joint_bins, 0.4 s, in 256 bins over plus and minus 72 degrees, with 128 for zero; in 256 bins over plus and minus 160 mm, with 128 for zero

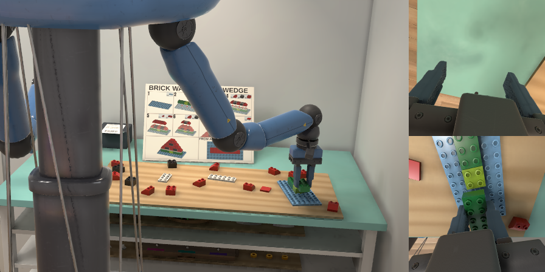R joints 56 27 72 0 -98 -60, 368 -642 66, 0 1 -100, 7 -100 -1, 30. L joints -3 14 99 0 -113 3, 508 194 112, 0 0 -100, 0 -100 0, 94. Torso joints 725. Base. Camera -1308 -228 767, 95 -5 -31, -4 -100 4

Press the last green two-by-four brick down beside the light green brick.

129 129 126 129 130 125 0 128 128 128 128 128 128 255 128 128 128 128
